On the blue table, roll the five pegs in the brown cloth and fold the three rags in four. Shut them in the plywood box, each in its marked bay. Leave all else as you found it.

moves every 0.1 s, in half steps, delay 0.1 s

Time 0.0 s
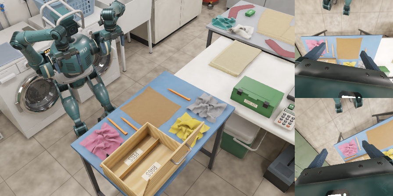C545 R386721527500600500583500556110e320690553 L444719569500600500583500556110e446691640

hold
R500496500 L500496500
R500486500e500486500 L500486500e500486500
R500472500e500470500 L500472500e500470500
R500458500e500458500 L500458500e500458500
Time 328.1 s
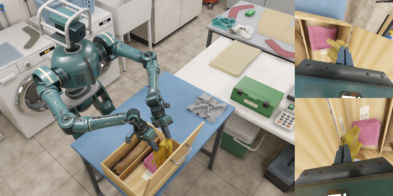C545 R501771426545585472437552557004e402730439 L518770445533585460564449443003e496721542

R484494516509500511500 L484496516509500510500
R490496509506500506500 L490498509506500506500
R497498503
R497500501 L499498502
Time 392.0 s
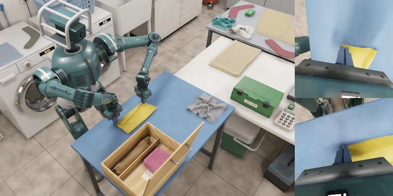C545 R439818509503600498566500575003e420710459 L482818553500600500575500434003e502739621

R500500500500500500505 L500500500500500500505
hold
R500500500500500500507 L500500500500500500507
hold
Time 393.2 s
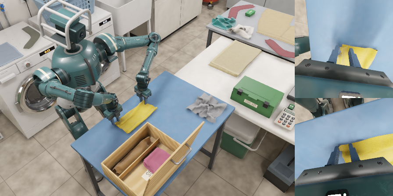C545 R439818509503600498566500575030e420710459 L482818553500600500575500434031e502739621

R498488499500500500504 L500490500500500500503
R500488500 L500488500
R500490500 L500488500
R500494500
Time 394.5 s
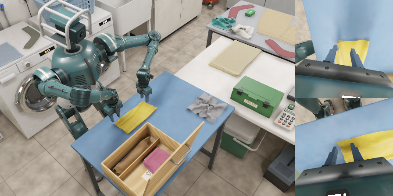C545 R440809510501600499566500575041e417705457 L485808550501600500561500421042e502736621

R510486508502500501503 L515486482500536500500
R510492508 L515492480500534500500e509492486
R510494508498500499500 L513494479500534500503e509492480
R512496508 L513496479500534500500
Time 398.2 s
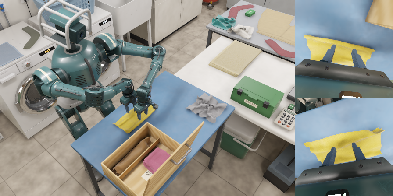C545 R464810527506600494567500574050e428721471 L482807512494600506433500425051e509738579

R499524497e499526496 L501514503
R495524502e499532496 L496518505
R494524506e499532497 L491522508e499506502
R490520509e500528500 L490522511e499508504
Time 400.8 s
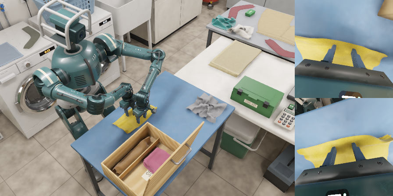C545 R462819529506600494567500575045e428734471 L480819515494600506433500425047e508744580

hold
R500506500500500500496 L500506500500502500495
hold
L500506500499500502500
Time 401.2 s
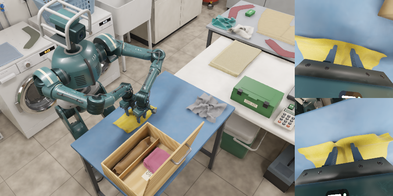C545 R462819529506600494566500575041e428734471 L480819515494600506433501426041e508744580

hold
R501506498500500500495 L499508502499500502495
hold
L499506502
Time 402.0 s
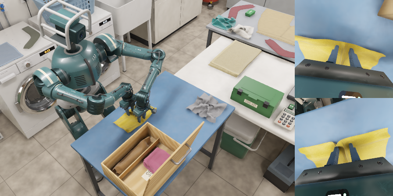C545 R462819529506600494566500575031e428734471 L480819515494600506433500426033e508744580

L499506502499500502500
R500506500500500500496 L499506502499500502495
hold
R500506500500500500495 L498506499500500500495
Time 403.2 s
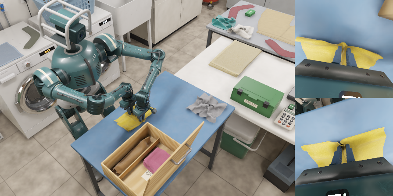C545 R462819529507600494566500575014e428734471 L480819515494600506433500425015e508744580

hold
R499508497500500500494 L499506502500500500495
R499508497499500502494 L499508502502500501495
R500506500 L500508500501502503495
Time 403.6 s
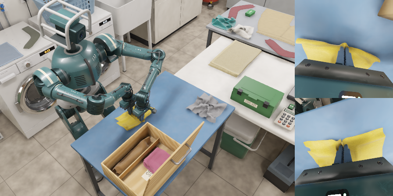C545 R462819529507600494566499575004e428734470 L480819515494600506433500425003e508744580

hold
L500506500500500500500
hold
hold
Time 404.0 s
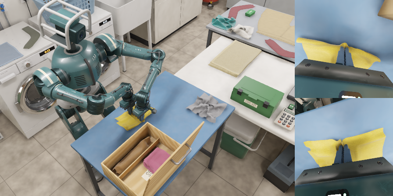C545 R462819529507600494566500575004e428734471 L480819515494600506433500426002e508744580

hold
L499508502
hold
hold
L500506500
hold
L500508500
hold
hold
hold
L499506502
hold
hold
L500508500
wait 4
L499506502
hold
hold
L500508500
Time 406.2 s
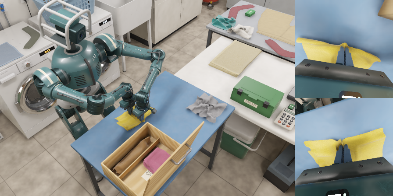C545 R462819529507600494566500575004e428734471 L480819515494600506433500426002e508744580

hold
hold
hold
hold
L499506502
hold
hold
L500508500
hold
hold
hold
hold
L499506502
hold
hold
L500508500
hold
hold
hold
hold
L499506502
hold
hold
hold
L500508500
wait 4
R498502499 L500502500
R498494499 L500494500499500502500
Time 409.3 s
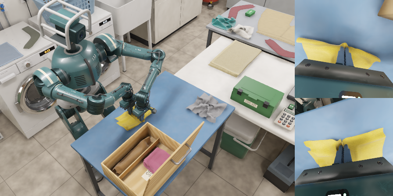C545 R462819529507600494566500575004e428734471 L480819515494600506433501426002e508744580

R500480500 L500480500
R500466500 L500466500
R500460500502502501500 L500460500
R500458500 L502458501
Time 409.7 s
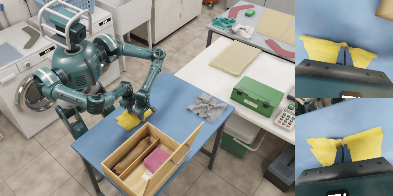C545 R462815529506600494566500575003e428732470 L480816515493600505433500426002e509743581

R500458500 L503458499
R500458500 L500458500
R500458500e499470497 L500458500e501490503
R500458500 L501458498e503476499
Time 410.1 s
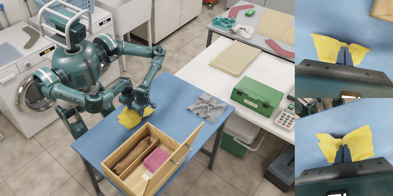C545 R462807529506600495567500574003e427728468 L480807515493600505433500426002e509739581

R500458500 L500460500
R500460500 L500458500
R500460500 L500458500
R500458500 L501458498
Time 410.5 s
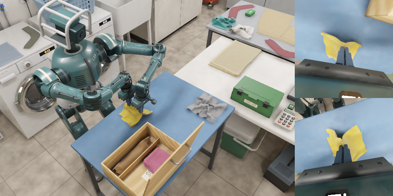C545 R462798529506600495567500574003e426722467 L480798515493600506433500426002e510734582

R499458502 L501458498
R499460502 L500460500
R499460502 L500460500
R500462500 L500464500
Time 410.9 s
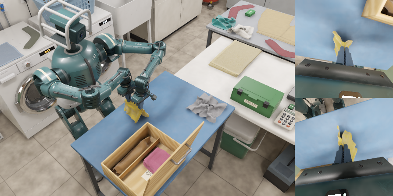C545 R462789529506600495567500574003e426718466 L480789515493600506433500425002e510731582

R500472500 L500472500
R500482500 L500482500
R500492500 L500492500
hold
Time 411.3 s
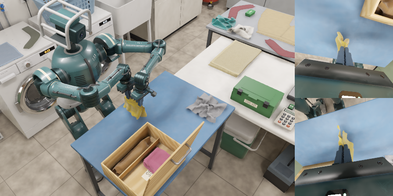C545 R462783529506600495567500574003e425715466 L480783515493600506433500425002e510728582

hold
hold
hold
hold
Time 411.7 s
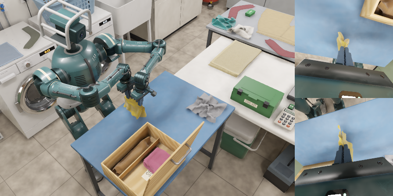C545 R462782529506600495567500574003e425715466 L480783515493600506433500425002e510728582

hold
hold
hold
hold
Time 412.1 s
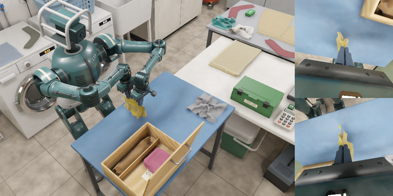C545 R462782529506600495567500574003e425715466 L480783515493600506433500425002e510728582

hold
hold
hold
hold
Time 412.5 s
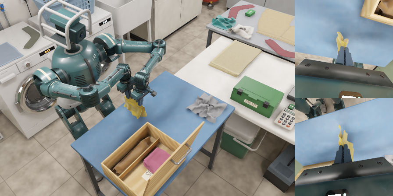C545 R462782529506600495567500574003e425715466 L480783515493600506433500425002e510728582

hold
hold
hold
hold
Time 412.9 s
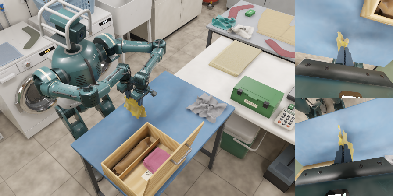C545 R462782529506600495567500574003e425715466 L480783515493600506433500425002e510728582

hold
hold
hold
hold
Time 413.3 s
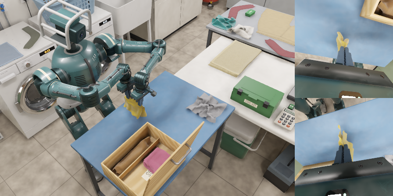C545 R462782529506600495567500574003e425715466 L480783515493600506433500425002e510728582

hold
R499492497500496500500 L503490499500498500500
R499480496500494500500 L503478497500494500500
R501464492501488498500 L504462493500488500500
R500452487499484497500e492490491 L505450491500484500500e499472496
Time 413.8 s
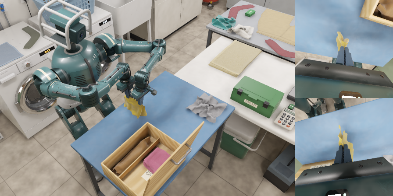C545 R462780529506600495565500576003e424714466 L480780514493600505435500424002e510727582

R500446481498480499500e484468486 L508444490500480500500e499468496
R501450477498476499500 L510446489498478499500e498470495
R504458470497474497500 L511456487497474497500
R503468465495472496500 L511464485497472497500
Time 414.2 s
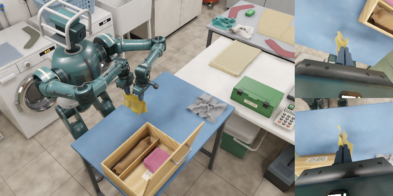C545 R462769524509600495552500585003e421708463 L482769512493600503447499415002e510722581

R504474463493472496500 L512468483495470496500
R505474461493470496500 L514468484493470496500
R505474461493470496500 L513470486493470496500
R505474461493470496500 L514472484495470496500
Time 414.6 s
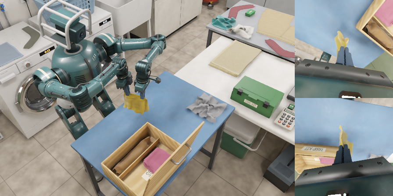C545 R463764517513599493533502594003e417706457 L485762509496600498466497406002e510718581

R506478458493472496500 L513476481495470496500
R507482454491472497500 L510478476493472496500
R509488448489470496500 L510484470489472496500
R512492445489470496500 L511488468489472496500
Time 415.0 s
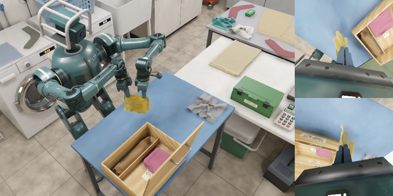C545 R465759508518598490513507599003e412704452 L487757505500600493487493401002e509715579

R514494441489472496500 L512492466489472496500
R514494439489472496500 L510492463489470496500e496490486
R512494441489474496500 L508494465488472498500e496488488
R513494443487474495500 L510492465489472496500
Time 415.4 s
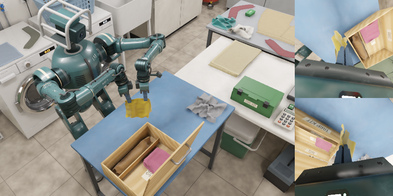C545 R467758495523597487493515599003e407705446 L490755497505599486507485401002e509714577

R513494443487472495500e470496477 L510492465489472496500
R514494441487472495500e469494479 L510492463487472495500
R514494439489472496500 L510494463487472495500
R516494440487472495500 L512494464488472498500
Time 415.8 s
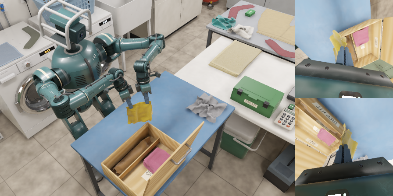C545 R470757483528594483474524594003e401705442 L492754490511597479526476406002e508712573

R521496439487474495500 L514496460486474497500
R523496440484478497500 L515500456486478497500
R525496439484480497500 L516502455484478497500
R525498439484478497500 L516502453484478497500
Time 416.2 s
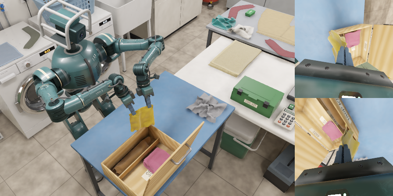C545 R474756471534592480459534585003e396706438 L495753481518594472541467415002e507712569

R526498437484478497500 L516504453484478497500
R526496437484478497500 L516504453484478497500
R526496437484480497500e487500494 L516502453484480497500
R528496438484480497500e487500494 L516502453484480497500
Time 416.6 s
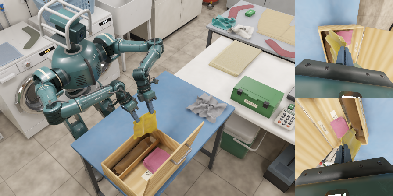C545 R480755458539589476447543573003e393708436 L498754472525590465553457427002e505713563

R531498441485482495500e493504496 L521504452484482497500
R533502441486486493500 L527506452485484495500
R536506443486490493500 L532510450487490494500
R538508443487494494500 L535512448487494494500
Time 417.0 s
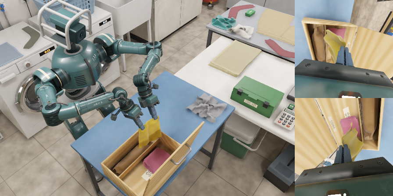C545 R486756445545585471441552561003e391709435 L503755462532586459560448439002e503715558

R540508446490496492500 L536512449487494494500e488508473
R539508448488496492500 L536512451488494492500
R538514450488496492500 L535514453490496492500
R536522455490496492500 L531524458490498492500
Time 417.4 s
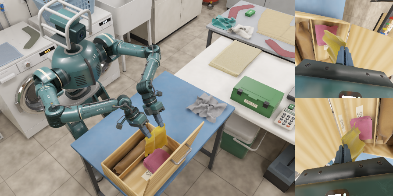C545 R495757434550580466442560555003e394712435 L511758451538580454559441445002e501717551

R529534464492498493500 L526536467490498492500
R522546474492498493500e510522501 L521548475492498493500
R517554482494500494500 L517554481494498494500
R515552486496500494500 L514552484496500494500
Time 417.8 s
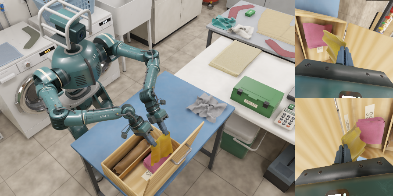C545 R500765427555575463444566550003e396717436 L516766445542576450557435450002e499722547

R512542489496500494500 L510542489495500496500
R506526494 L506528494
R501512498 L503512499
hold
